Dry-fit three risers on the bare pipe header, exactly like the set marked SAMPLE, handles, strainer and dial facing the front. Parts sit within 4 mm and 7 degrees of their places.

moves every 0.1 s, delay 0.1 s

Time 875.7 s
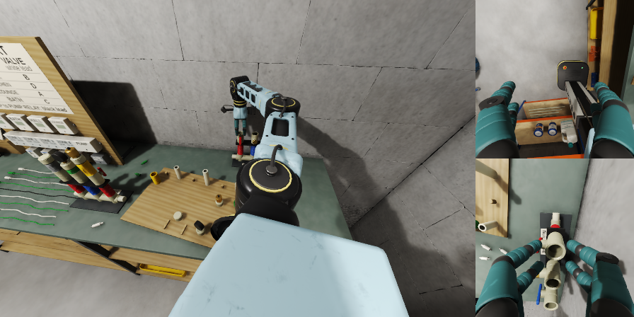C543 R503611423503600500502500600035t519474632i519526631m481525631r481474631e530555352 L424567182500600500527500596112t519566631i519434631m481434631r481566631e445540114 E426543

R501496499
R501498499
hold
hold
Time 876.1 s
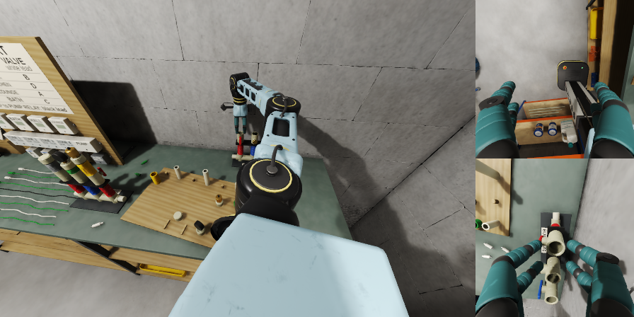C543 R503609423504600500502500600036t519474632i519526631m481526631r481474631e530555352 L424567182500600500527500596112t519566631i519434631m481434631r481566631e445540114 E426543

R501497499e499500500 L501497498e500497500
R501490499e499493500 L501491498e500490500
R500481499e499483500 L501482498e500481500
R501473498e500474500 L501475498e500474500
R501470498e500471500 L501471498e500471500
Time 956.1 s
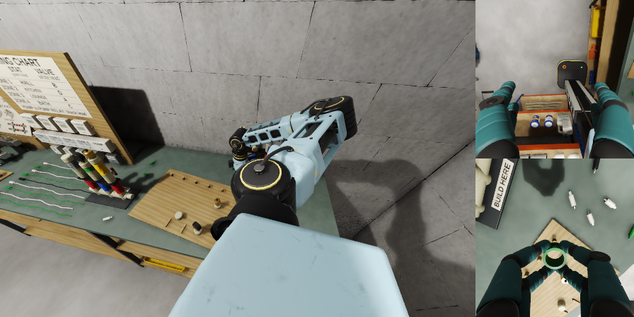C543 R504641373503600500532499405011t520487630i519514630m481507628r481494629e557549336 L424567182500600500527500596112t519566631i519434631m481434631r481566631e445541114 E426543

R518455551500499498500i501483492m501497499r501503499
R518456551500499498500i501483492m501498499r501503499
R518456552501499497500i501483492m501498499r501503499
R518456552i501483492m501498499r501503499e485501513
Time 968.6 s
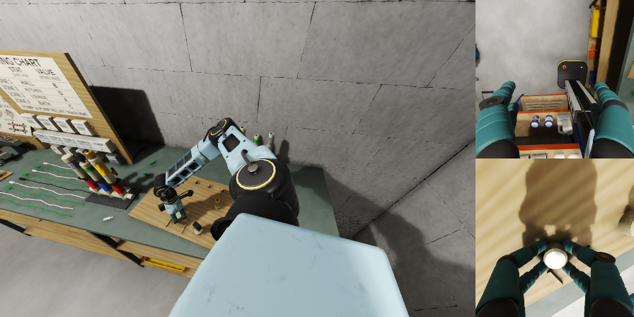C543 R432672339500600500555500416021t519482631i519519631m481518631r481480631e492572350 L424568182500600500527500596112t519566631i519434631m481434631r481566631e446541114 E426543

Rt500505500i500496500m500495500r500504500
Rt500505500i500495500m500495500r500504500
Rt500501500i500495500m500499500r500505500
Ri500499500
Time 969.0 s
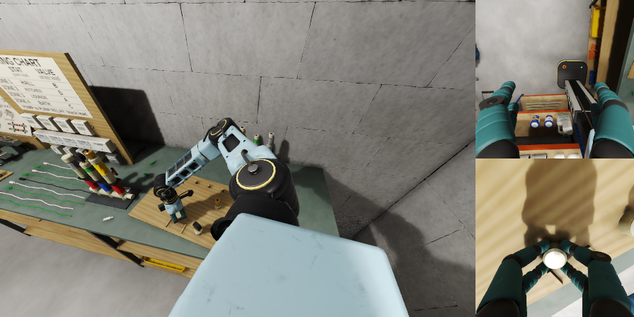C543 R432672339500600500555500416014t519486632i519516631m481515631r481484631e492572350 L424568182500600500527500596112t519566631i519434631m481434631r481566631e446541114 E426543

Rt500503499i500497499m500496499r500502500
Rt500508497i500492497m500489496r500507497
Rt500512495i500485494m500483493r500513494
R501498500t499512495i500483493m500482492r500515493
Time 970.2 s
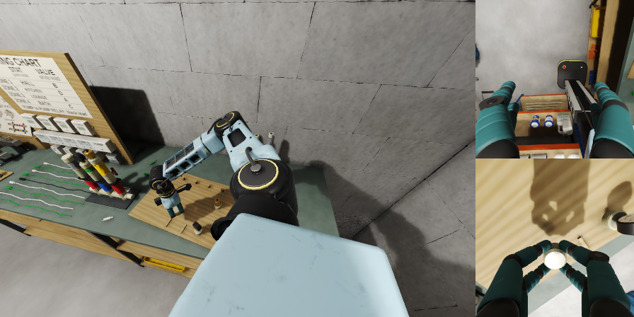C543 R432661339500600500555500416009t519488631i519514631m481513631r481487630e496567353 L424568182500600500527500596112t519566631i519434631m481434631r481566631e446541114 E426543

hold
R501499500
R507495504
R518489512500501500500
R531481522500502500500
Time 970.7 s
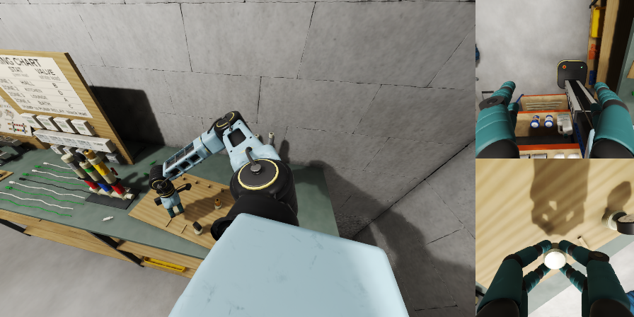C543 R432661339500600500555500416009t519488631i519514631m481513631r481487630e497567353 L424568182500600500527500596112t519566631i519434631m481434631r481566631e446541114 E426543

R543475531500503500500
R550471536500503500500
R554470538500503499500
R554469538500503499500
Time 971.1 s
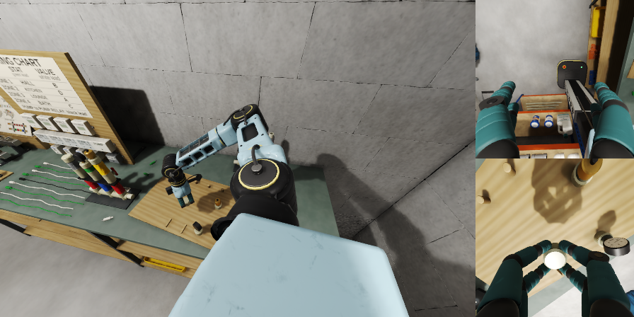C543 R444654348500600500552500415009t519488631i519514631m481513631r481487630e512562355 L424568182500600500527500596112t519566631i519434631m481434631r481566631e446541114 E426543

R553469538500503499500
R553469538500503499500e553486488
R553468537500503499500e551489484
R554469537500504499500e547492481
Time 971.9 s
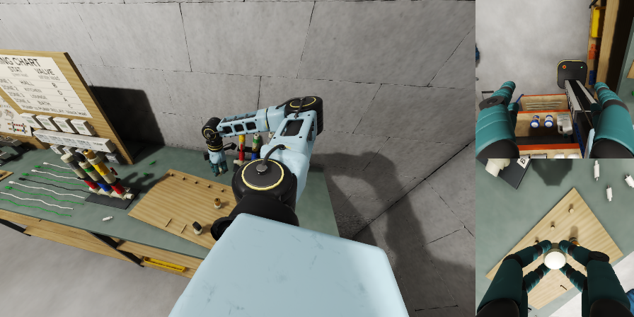C543 R480632374500600500546500411009t519488631i519514631m481513631r481487630e546552345 L424567182500600500527500596112t519566631i519434631m481434631r481566631e445541114 E426543

R553469538
R553469538500503499500
R554469538500503499500e514497488
R554468537500504499500e510498491
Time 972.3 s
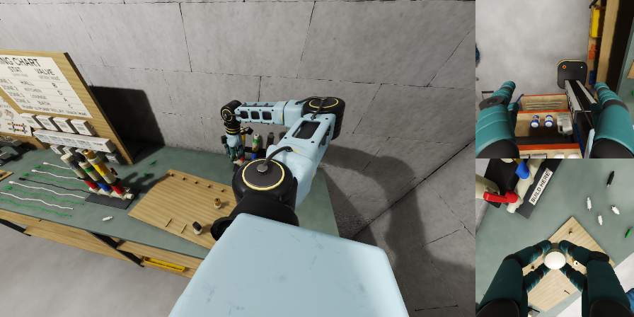C543 R497622388502600499543499410009t519488631i519514631m481513631r481487630e554550340 L424568182500600500527500596112t519566631i519434631m481434631r481566631e445541114 E426543

R553468537e505499496
R553468538501503499500e501497499
R553469538501503499500e496497504
R553469538501503499500e492498507
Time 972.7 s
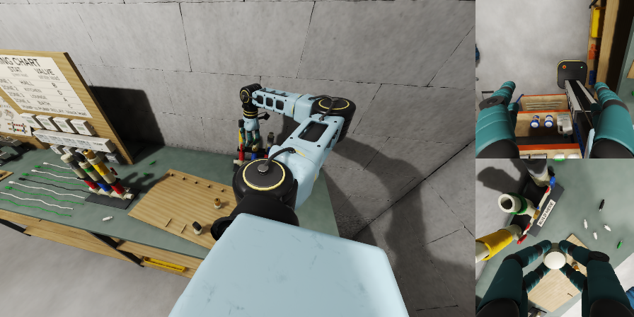C543 R513612399502600499540498408009t519488631i519514631m481513631r481487630e556550337 L424567182500600500527500596112t519566631i519434631m481434631r481566631e445540114 E426543

R553469538501503498500t499510496i500484492
R547477534501503498500
R538493527
R525503517501502499500
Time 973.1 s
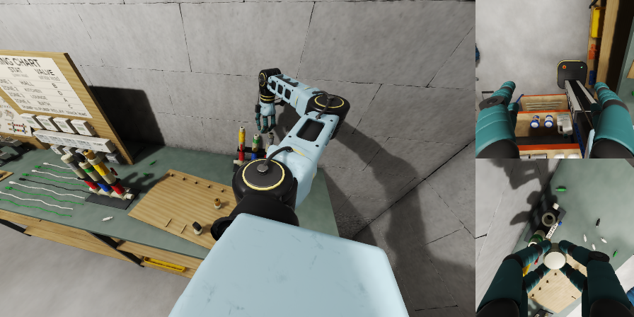C543 R533602413503600499536498407009t519488631i519513631m481513631r481487630e552549340 L424568182500600500527500596112t519566631i519434631m481434631r481566631e445541114 E426543

R513505509
R505503503
hold
hold
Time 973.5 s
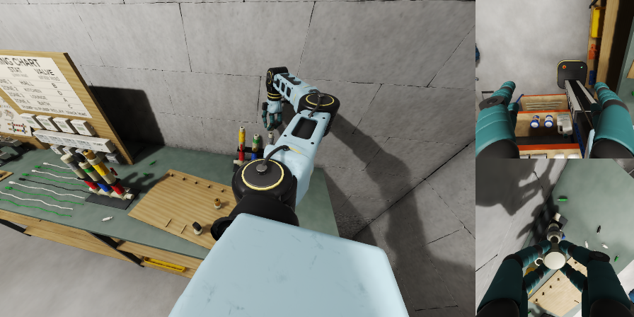C543 R540603418503600499534498406009t519488631i519513630m481513631r481487630e549549343 L424568182500600500527500596112t519566631i519434631m481434631r481566631e445541114 E426543

hold
R500499499
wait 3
R500499498
R499499498
hold
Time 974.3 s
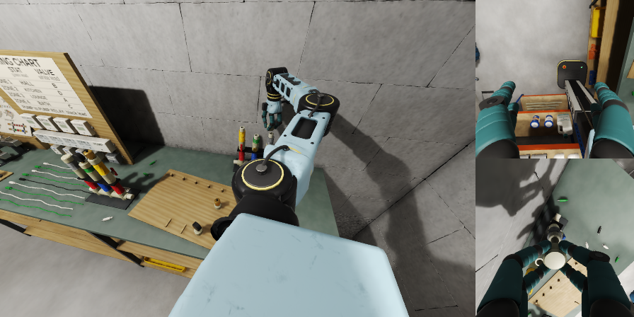C543 R540603418503600499534498406009t519488631i519513630m481513631r481487630e549549343 L424568182500600500527500596112t519566631i519434631m481434631r481566631e445541114 E426543

R500499498
hold
hold
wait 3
R505504500500500501500
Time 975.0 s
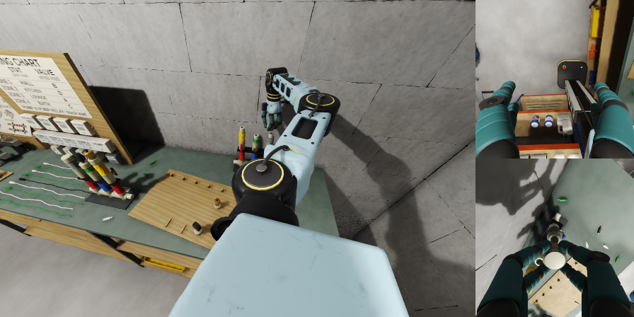C543 R539603418503600499534498406009t519488631i519513630m481513631r481487630e549549343 L424568182500600500527500596112t519566631i519434631m481434631r481566631e445541114 E426543

R509509501500500502500
R509512501
R506511501
R503510500
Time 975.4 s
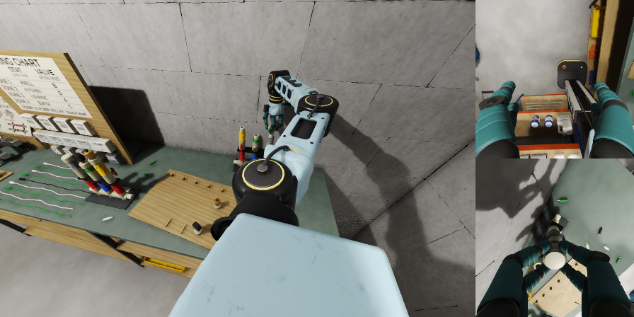C543 R542606419502600499534499406009t519488631i519513630m481513631r481487630e549550343 L424568182500600500527500596112t519566631i519434631m481434631r481566631e445541114 E426543

R501510499
R501510498501500500500
R500511498
R501513498
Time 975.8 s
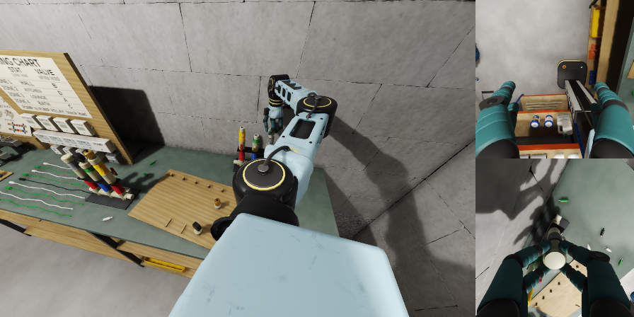C543 R542610419502600500534499406009t519488631i519513630m481513631r481487630e549551343 L424568182500600500527500596112t519566631i519434631m481434631r481566631e445541114 E426543

R500514499
R500510499
R500505499
hold
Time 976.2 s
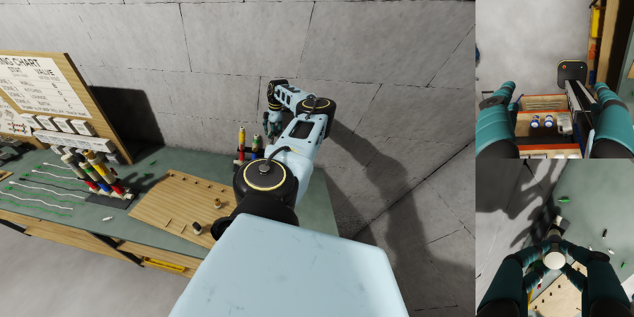C543 R542614419502600500534499406009t519488631i519513630m481513631r481487630e549552343 L424568182500600500527500596112t519566631i519434631m481434631r481566631e445541114 E426543

hold
hold
Rt499509497
hold
Rt500507498i500488496m500487495r500510496
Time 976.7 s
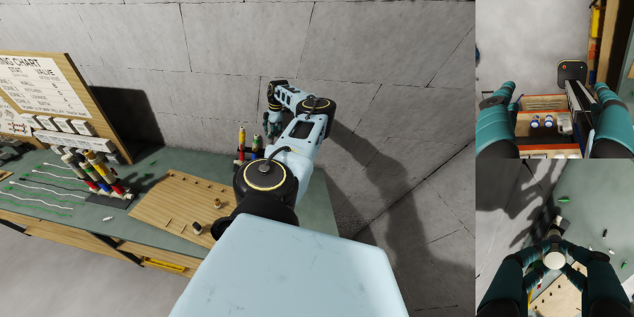C543 R542614419502600500534499406009t519488631i519513630m481513631r481487630e549552343 L424568182500600500527500596112t519566631i519434631m481434631r481566631e445541114 E426543

Rt500503499i500496499m500496499r500504499
Rt500499500i500501500m500501500r500499500
Rt500497500i500503500m500503500r500497500
Rt500495500i500505500m500505500r500495500
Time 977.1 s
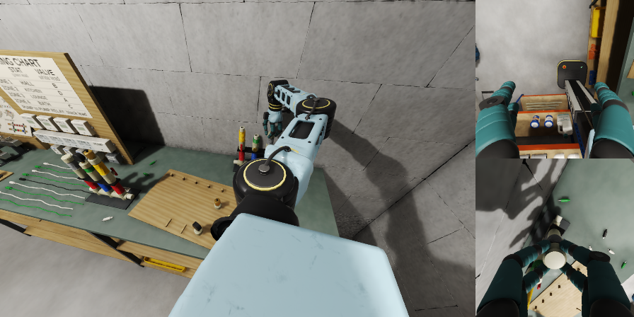C543 R542614419502600500534499406012t519486631i519515631m481514631r481486631e549552343 L424568182500600500527500596112t519566631i519434631m481434631r481566631e445541114 E426543

Rt499492500i500508500m500508500r500492500
Rt499492500i500507500m500507500r500492500
Rt499496500i500503500m500504500r500497500
hold
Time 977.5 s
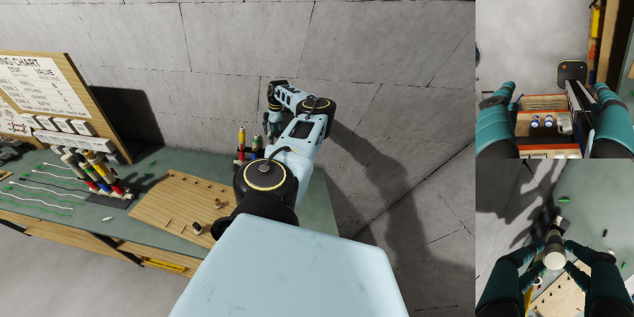C543 R542614419502600500534499406028t519478631i519522631m481521631r481478631e549552343 L424568182500600500527500596112t519566631i519434631m481434631r481566631e445541114 E426543

Rt500501500
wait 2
R500485499
R498472497500499500500t500494500i500506500m500506500r500494500e502495499
R489466489500493500500e510495492
R478472479500486500500r500494500e516494488
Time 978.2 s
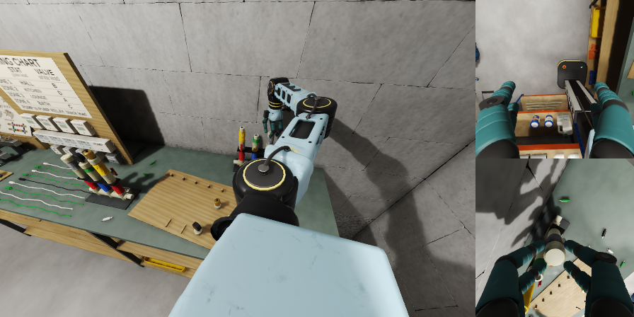C543 R542611419502600500535499406029t518477631i519523631m481523631r481478631e549551343 L424568182500600500527500596112t519566631i519434631m481434631r481566631e445541114 E426543

R467488468500478500500e521496484
R459505461499474501500t500499500
R455517457499471501500
R453522455499470501500
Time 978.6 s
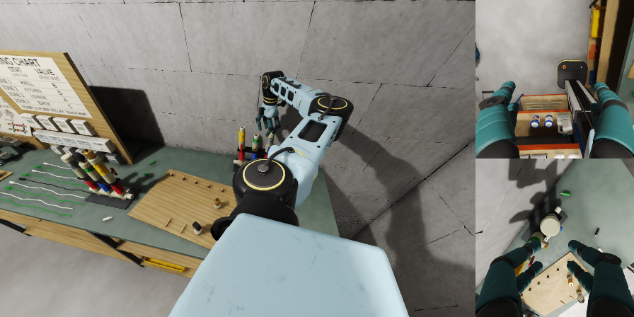C543 R532605411502600501553499415039t518472631i519528631m481527631r481472631e556550338 L424568182500600500527500596112t519566631i519434631m481434631r481566631e445541114 E426543

R453522454499469501500
R453523453499468501500e509504491
R454522452498468501500e505504495
R455523451498468501500e502504498
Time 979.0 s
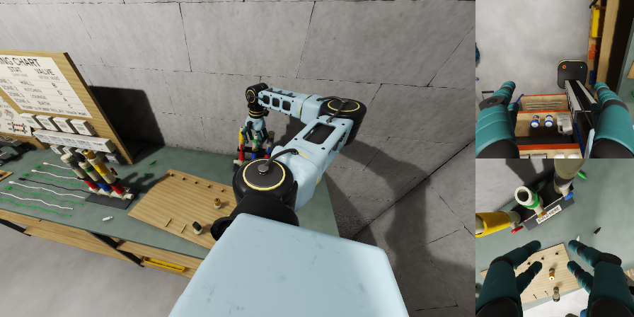C543 R517612396502600501579499439039t518472631i519528631m481528631r481472631e560549334 L424567182500600500527500596112t519566631i519434631m481434631r481566631e445541114 E426543

R457523450499469501500e499502501
R458523449499469501500e499503502
R459522448499470501500e496502505
R459522448499470501500e490502510
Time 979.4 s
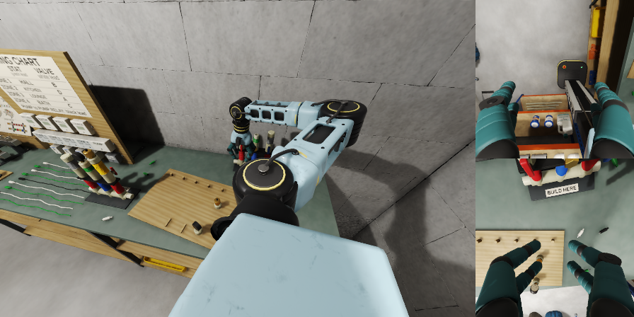C543 R504619382502600501594499467039t518472631i519528631m481528631r481472631e560550334 L424567182500600500527500596112t519566631i519434631m481434631r481566631e445540114 E426543

R460523448499470501500e486503513
R460523448499469501500
R461523447499469501500
R461522447499468501500
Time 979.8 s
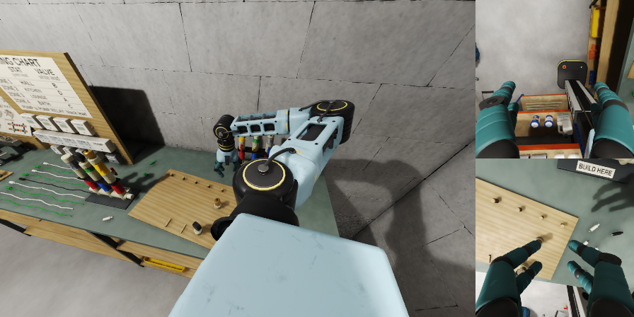C543 R488628363501600501600499506039t518472631i519528631m481528631r481472631e556551338 L424567182500600500527500596112t519566631i519434631m481434631r481566631e445541114 E426543

R462522447499469501500
R462522448499469501500
R462522448499469501500
R462522448499469501500
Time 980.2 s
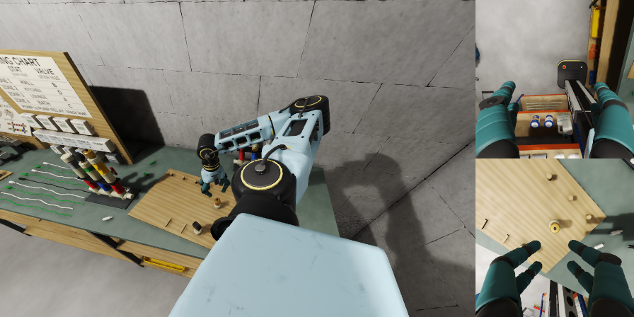C543 R475635346501600501591499542039t518472631i519528631m481528631r481472631e545552346 L424567182500600500527500596112t519566631i519434631m481434631r481566631e445540114 E426543

R462523448499469501500
R464524451499471501500
R472527461499478501500
R482528474499485501500
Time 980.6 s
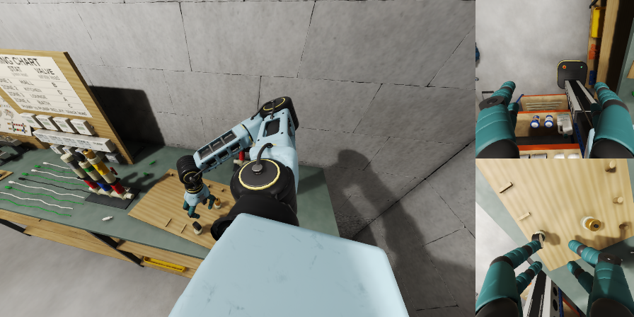C543 R462643329501600500570499571039t518472631i519528631m481528631r481472631e527557353 L424567182500600500527500596112t519566631i519434631m481434631r481566631e445540114 E426543

R492521486
R498511494500497501500
hold
hold
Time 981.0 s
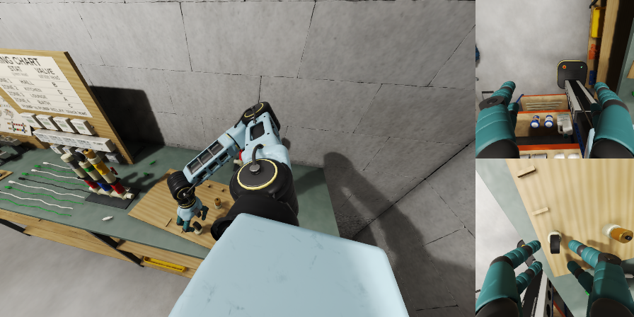C543 R457651322500600500560500580039t518472631i519528631m481528631r481472631e517561355 L424567182500600500527500596112t519566631i519434631m481434631r481566631e446540114 E426543

hold
hold
hold
hold
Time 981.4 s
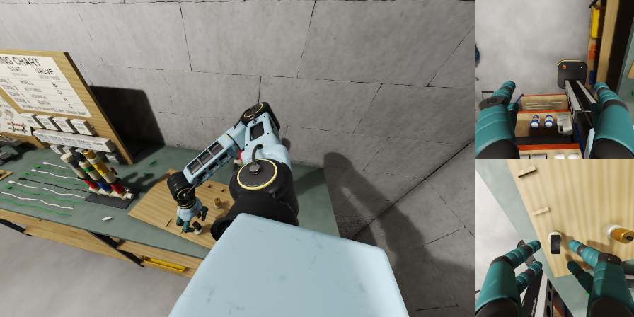C543 R457651322500600500560500580039t518472631i519528631m481528631r481472631e517561355 L424567182500600500527500596112t519566631i519434631m481434631r481566631e446540114 E426543

R501499501
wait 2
R501500500
R501500500
hold
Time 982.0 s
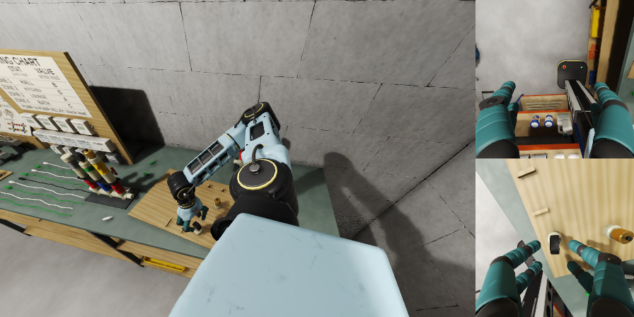C543 R457651322500600500560500580039t518472631i519528631m481528631r481472631e517561355 L424567182500600500527500596112t519566631i519434631m481434631r481566631e446540114 E426543

hold
R501508499500499500500t500505500i500495500m500495500r500504500e492499501
R502516499e489502500
R502522499t500505500i500495500m500495500r500504500
R502524500t500501500i500499500m500498500r500501500
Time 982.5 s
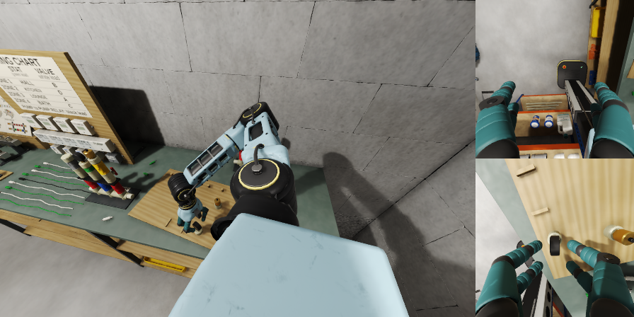C543 R457654322500600500560500580033t518476631i519525631m481525631r481474631e515561355 L424567182500600500527500596112t519566631i519434631m481434631r481566631e446541114 E426543

R501524500t500505499i500493499m500493498r500506499
R501524500t500501500i500499500m500499500r500502500
R501523500
R501523499
